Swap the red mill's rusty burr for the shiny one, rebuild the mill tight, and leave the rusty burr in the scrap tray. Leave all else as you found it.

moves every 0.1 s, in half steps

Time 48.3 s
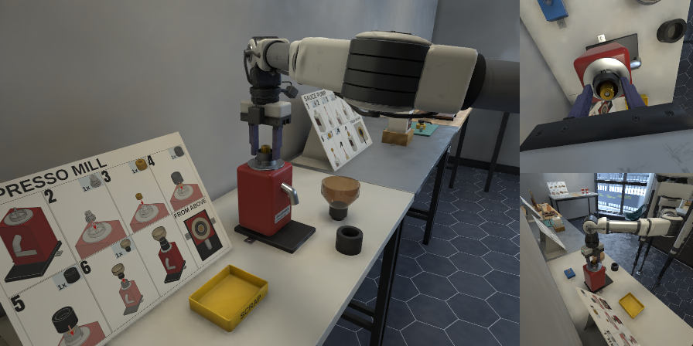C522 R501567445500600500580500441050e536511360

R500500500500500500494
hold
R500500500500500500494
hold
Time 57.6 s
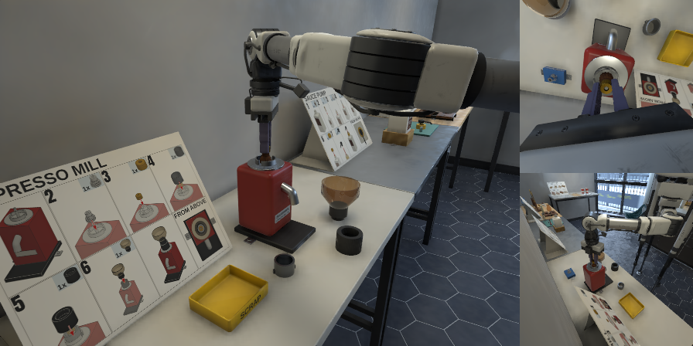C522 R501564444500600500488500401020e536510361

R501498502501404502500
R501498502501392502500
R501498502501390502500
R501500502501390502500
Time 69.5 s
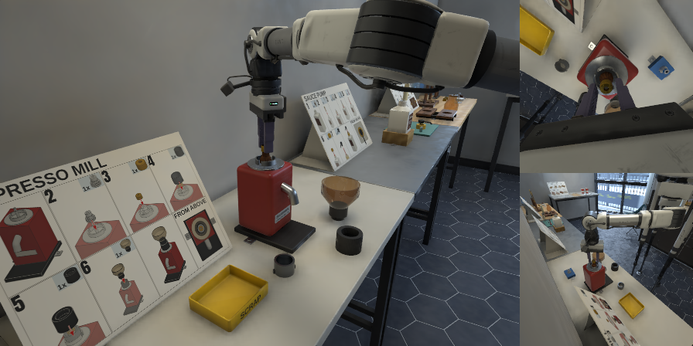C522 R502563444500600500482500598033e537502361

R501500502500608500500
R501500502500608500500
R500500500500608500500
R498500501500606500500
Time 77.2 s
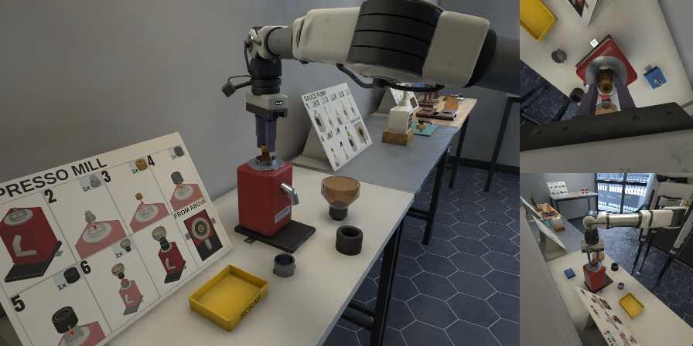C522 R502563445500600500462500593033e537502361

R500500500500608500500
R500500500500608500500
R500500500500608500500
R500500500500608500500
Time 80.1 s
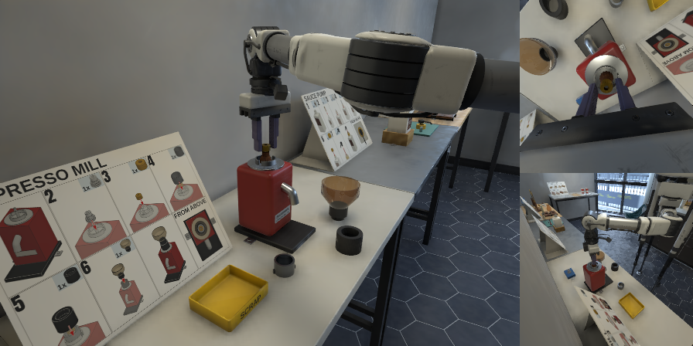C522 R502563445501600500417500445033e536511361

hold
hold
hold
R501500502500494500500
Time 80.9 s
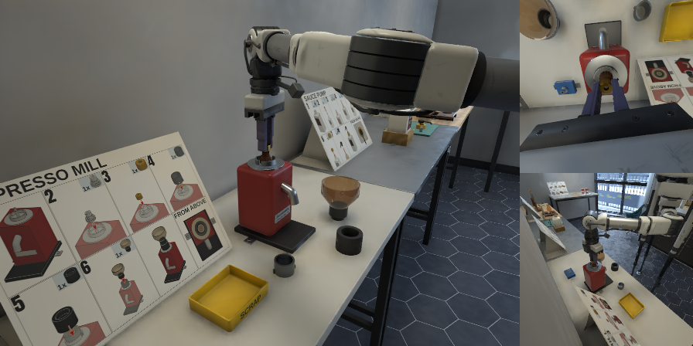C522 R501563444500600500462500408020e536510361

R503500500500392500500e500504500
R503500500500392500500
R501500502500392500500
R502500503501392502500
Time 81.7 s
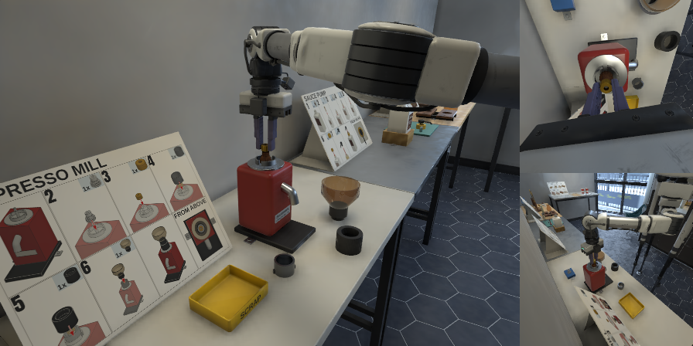C522 R501562444500600499588500453020e536508361

R501500504501392502500
R501500504501392502500
R501500504501392502500
R501500504501390502500
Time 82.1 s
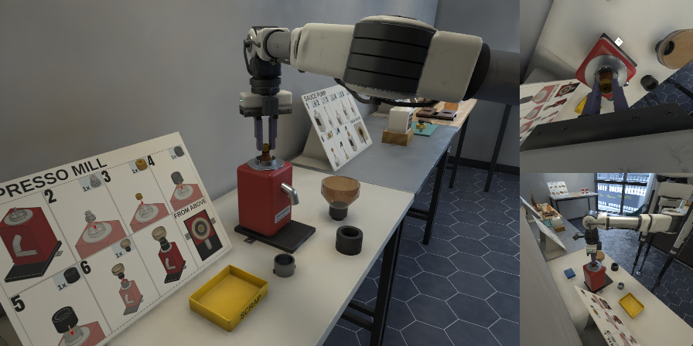C522 R502562444501600499596499529020e536507361

R501500504502390503500
R500500503501392504500
R500500503500392503500
R500500503501392502500
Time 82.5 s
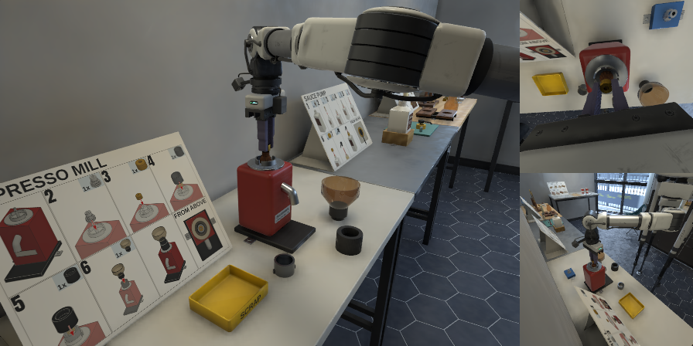C522 R502562444500600500538500592020e536505361

R500500503501392502500
R500500503501390502500
R498500501501390502500
R498500501498392501500
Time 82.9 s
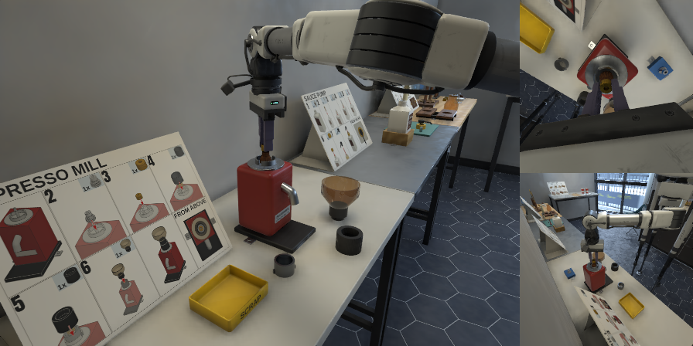C522 R502562445500600500461500592020e537502361

R498500501498392501500
R498500501501392502500
R498500501501392502500
R500500500500400503500
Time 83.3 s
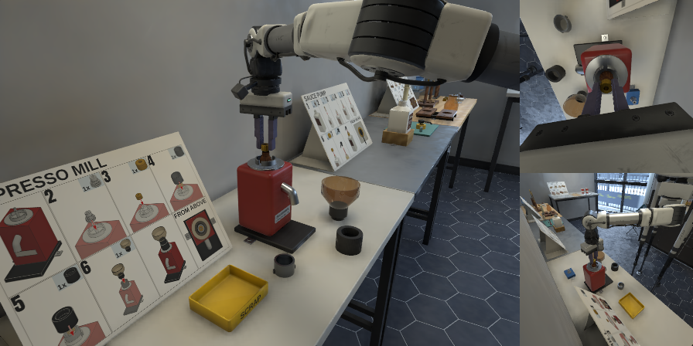C522 R502562445500600500407500538020e538500361

R500500500498436501500
R500500500500476500500
hold
hold
R500500500500500500513
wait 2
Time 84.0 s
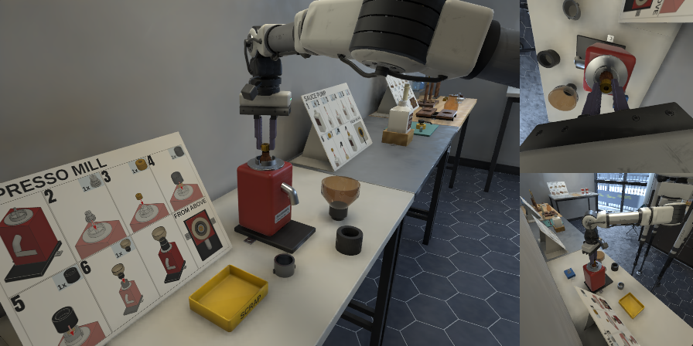C522 R502562445500600500402500520020e538499362

hold
hold
hold
R500500500500524500500
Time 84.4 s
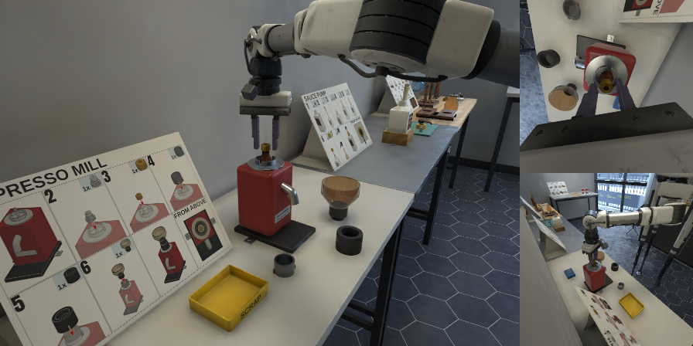C522 R502562445500600500402500520033e538499362

R500500500500566500500
R500500500500596500500
R500502500500606500500
R500502500500608500500
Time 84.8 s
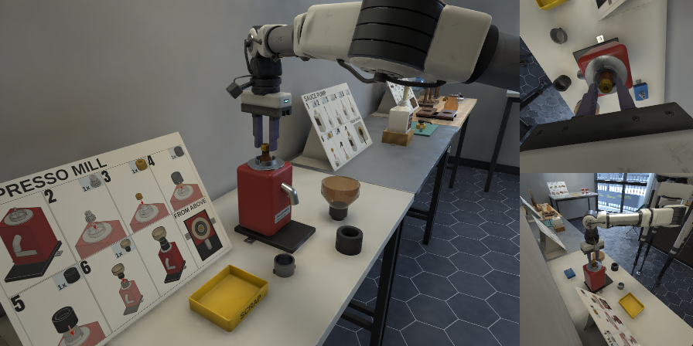C522 R502562445500600500430500572033e537501361

R500500500499608498500
R500500500499608498500
R500500500500608500500
R500500500500606500500
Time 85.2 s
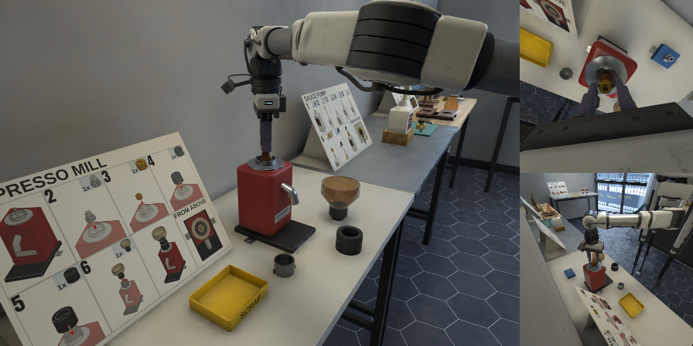C522 R502562445500600500501500600033e537503361

R500500500500606500500
R500500500500608500500
R500500500499608498500
R500500500499608498500
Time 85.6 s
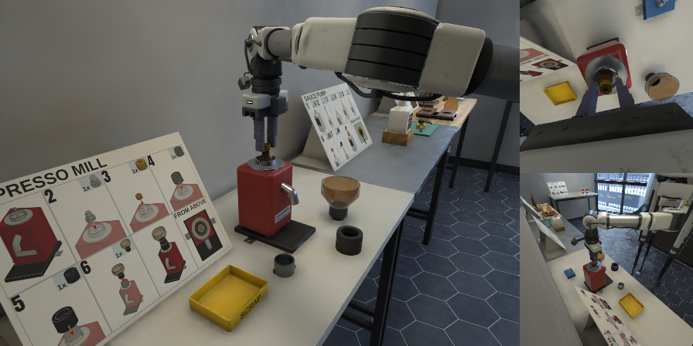C522 R502562445500600500571500570033e536505361

R500500500500608500500
R500500500500608500500
R500500500499608498500
R500500500499608498500
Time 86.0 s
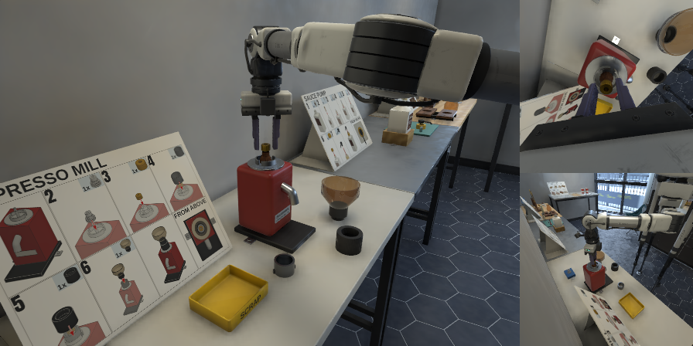C522 R502562445500600500600500509033e536507361

R500500500500608500500
R500500500500608500500
R500500500499606498500
R500500500499606498500
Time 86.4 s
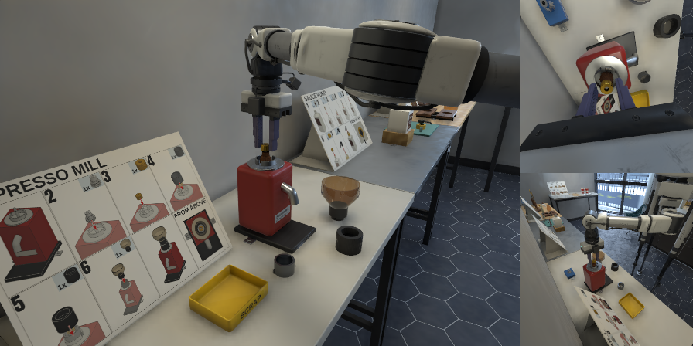C522 R502562445500600500576500435033e536508361

R500500500499608498500
R500500500500608500500
R500500500500608500500
R500500500499608498500
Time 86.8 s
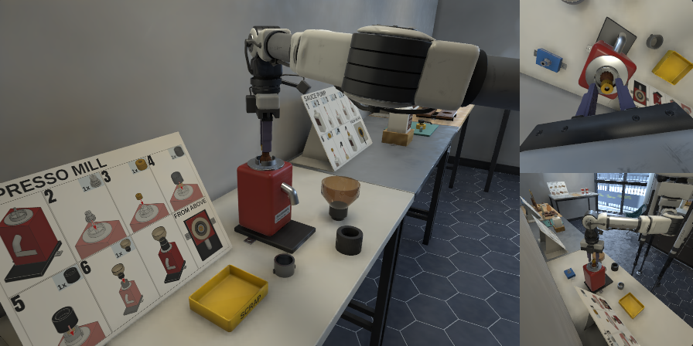C522 R502562445500600500499500400033e536509360

R500500500499608498500
R500500500499608498500
R500500500500608500500
R500500500500584500500
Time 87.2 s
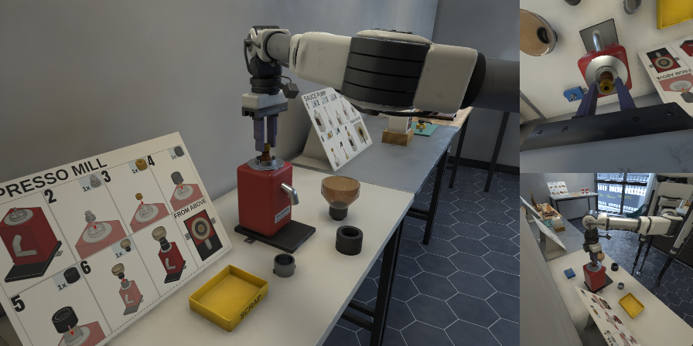C522 R502562445500600500428500430033e536510361

R500500500500542500500
hold
hold
R500500500500500500467
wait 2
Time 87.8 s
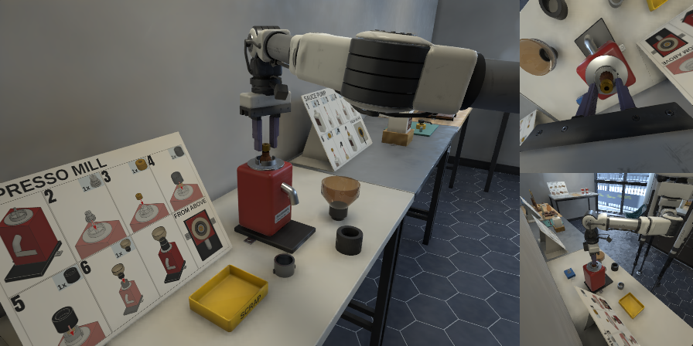C522 R502562445500600500416500445033e536511361

hold
hold
R501500502
R501500502500492500500
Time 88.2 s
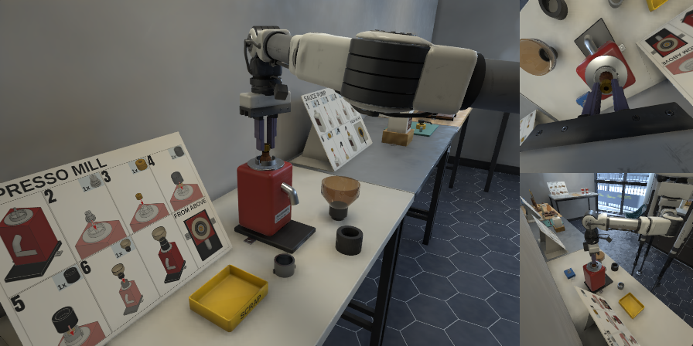C522 R502562444500600500417500445020e536511361

R501500502500456500500
R501500502500416500500
R501500502501396502500e500500500
R501500502501392502500
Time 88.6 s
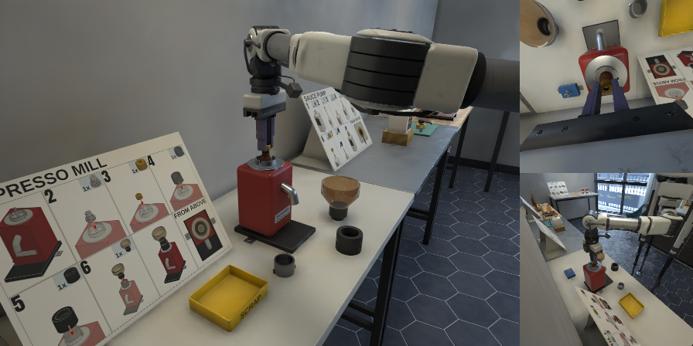C522 R502562444500600500445500416020e536510361

R501500502500390500500
R501500502500390500500
R501500502501392502500
R501500502501392502500
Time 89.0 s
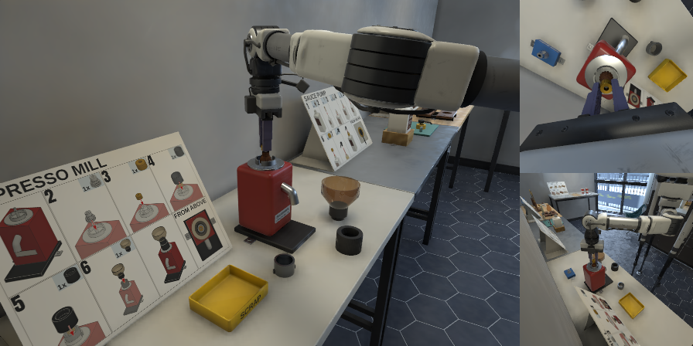C522 R501562444500600500531500405020e536509361

R501500502501392502500
R501500502501390502500
R501500502501390502500
R501500502501392502500
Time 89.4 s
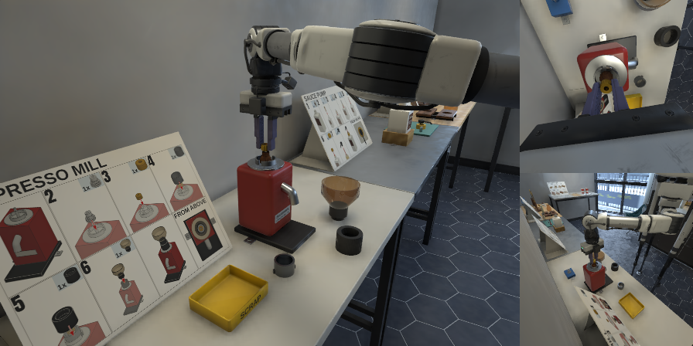C522 R502562444500600500589500455020e536508361

R500500503501392502500
R500500503501390502500
R500500503501390502500e500498500
R500500503501392502500
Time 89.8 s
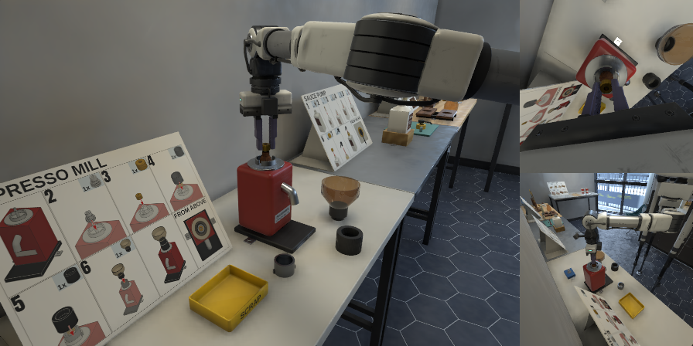C522 R502562444501600500595499532020e536506361

R500500503500392503500
R500500503500392503500
R500500503500390503500
R500498503501390502500
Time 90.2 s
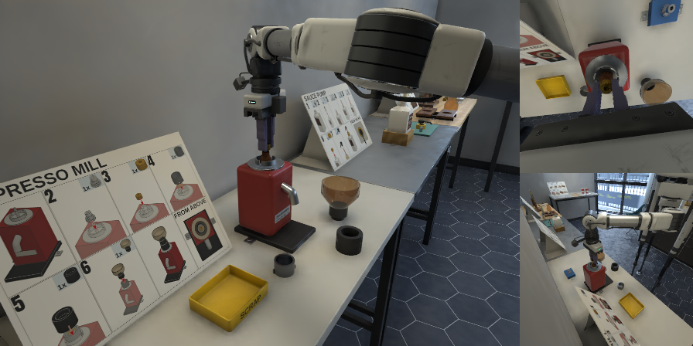C522 R502562444501600500553500585020e536505361

R500496503501392502500
R500496503500392503500
R500496500500390503500
R500496500501398502500
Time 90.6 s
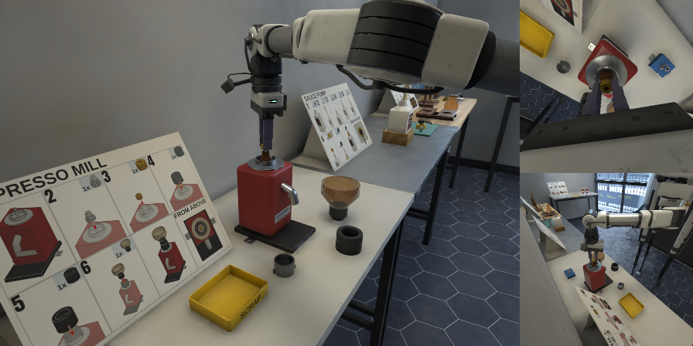C522 R502561445500600500466500594020e537502361

R500498500500436500500
R500498500500476500500
hold
hold
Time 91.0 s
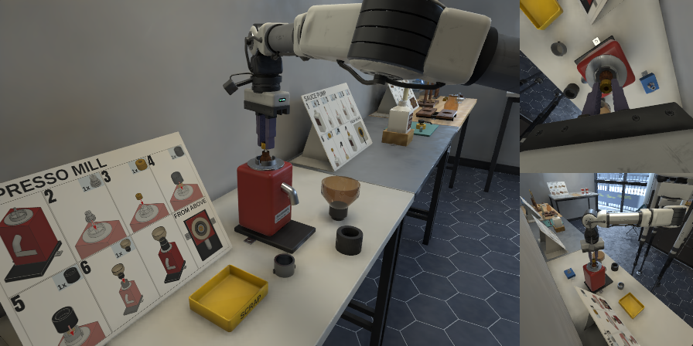C522 R502561445500600500441500581020e537501361

R500484500
R502470496500502500500
R513460481500508500500
R528462460499514498500
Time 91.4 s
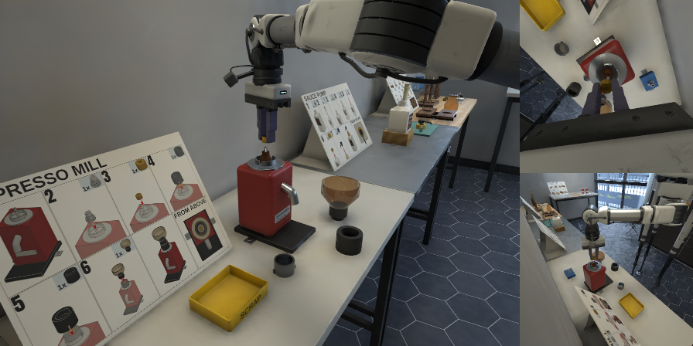C522 R503556443500600500443500582020e538498359

R545476436499516498500
R558492420499518498500
R564500413500518500500e509492395
R564504413500518497500e515496399
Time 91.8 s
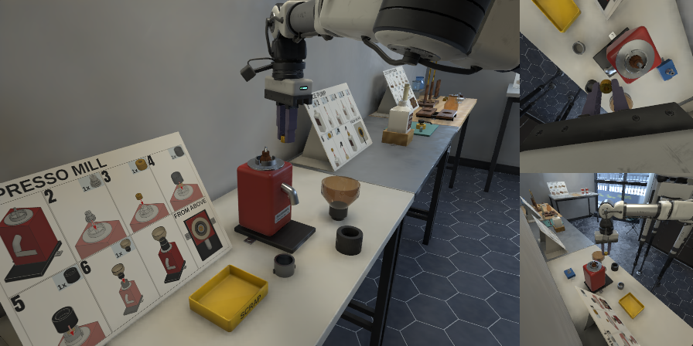C522 R514553428499600500454499589020e539494341

R562516415500520497500e518500404
R562530417499522498500e520510410
R554552428499522498500e517520424
R543572440499524498500e512532440
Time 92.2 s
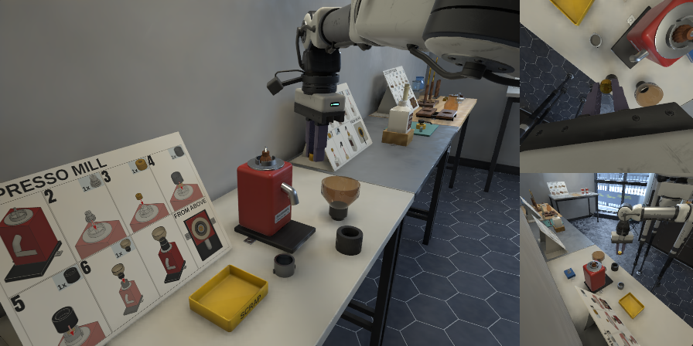C522 R525557413499600500466499594020e543495322

R532588458499524498500
R520598473499522498500
R511606488500520497500
R504606495502518499500
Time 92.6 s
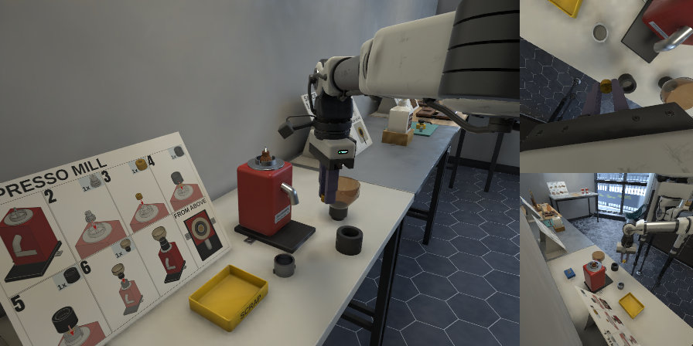C522 R531579405501600500484500599020e543505316

R502606499501518502500
R500604500501518502500
R500602500500516500500
R500598500500514500500
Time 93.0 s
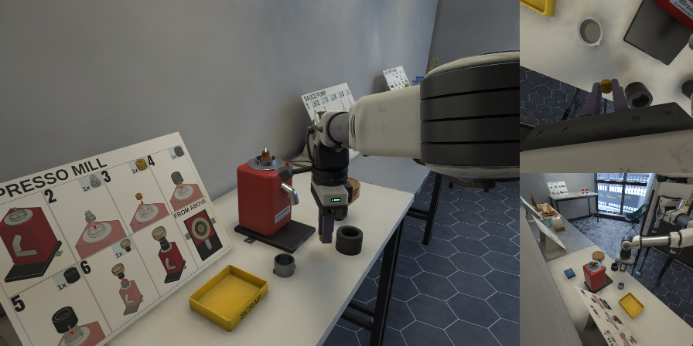C522 R531602404501600500497500600020e541517318

R500580500
R503558500
R500534500
R500520500
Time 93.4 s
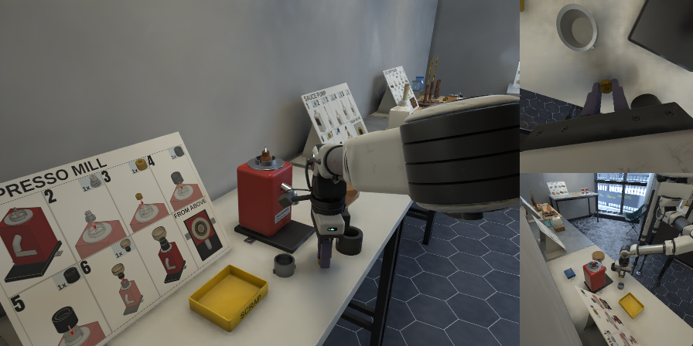C522 R531615404500600500500500600020e540524320

R500514500
R500514500
hold
hold
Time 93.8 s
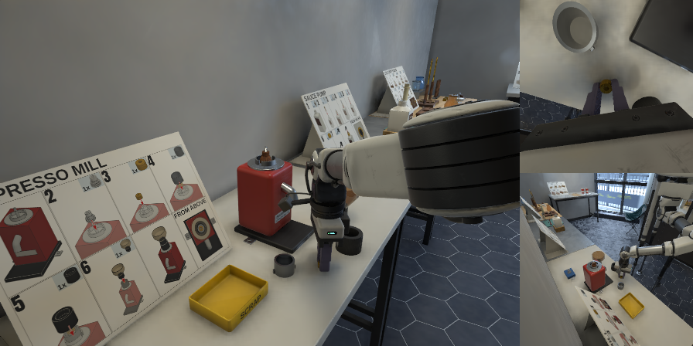C522 R531617404500600500500500600020e540525320

R500504500500500500518
R500502500
R500500500
hold
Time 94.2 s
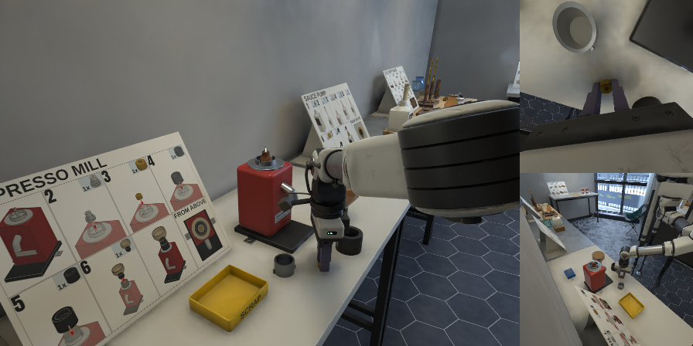C522 R531617404500600500500500600026e540525320

hold
R500500500
hold
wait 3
R500478500500502500500
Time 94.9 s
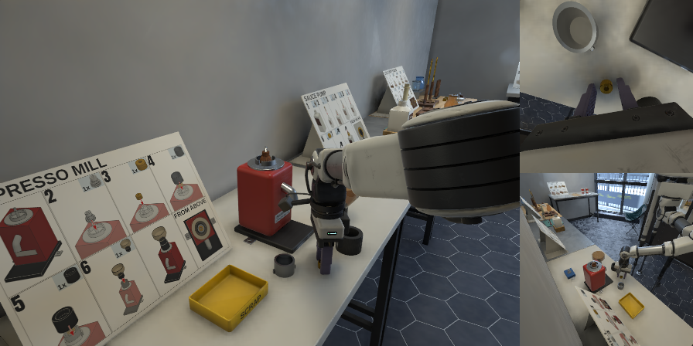C522 R531616404500600500500500600038e540525320

R500452500501504502500
R498424501502508503500
R498406501505514507500e511448478
R498396501506518508500e514446475
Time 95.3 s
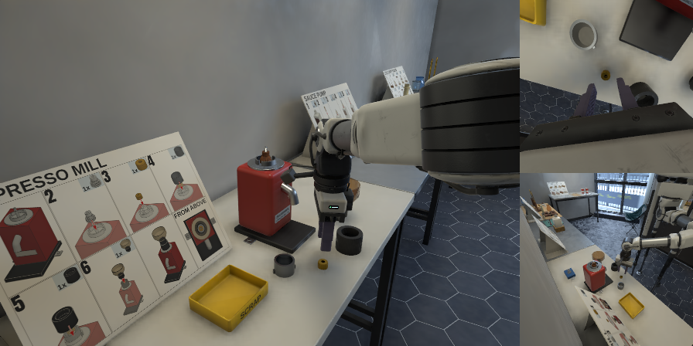C522 R531602405497600502506498600038e541516317

R497392500504520509500e516446474
R497388502504520509500e518438480
R496390505504520509500e518440485
R491392511504520509500e516448488
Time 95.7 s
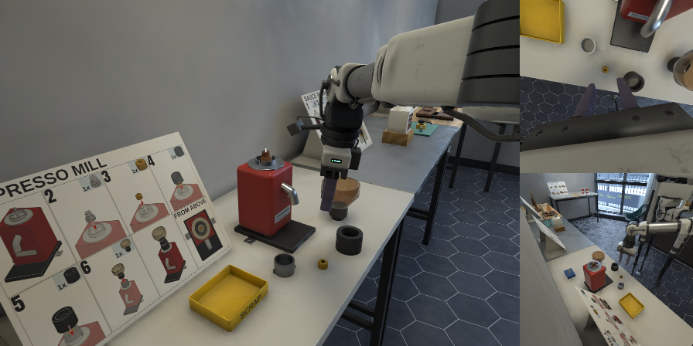C522 R530576405490599507522495597038e545504312

R484394519504522509500
R474400533505522511500
R464410550504524512500
R451432569502524513500
